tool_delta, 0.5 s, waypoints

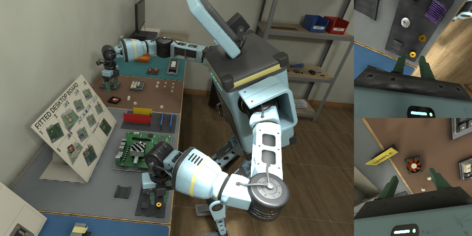R -337 666 1240, 1 100 0, 26 0 96, 82. L -16 709 513, 1 100 0, 98 -1 19, 34. Base. Camera 764, 4 57 82, 100 -7 0

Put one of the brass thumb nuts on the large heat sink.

R500499500500500500500 L499499527 B500500500
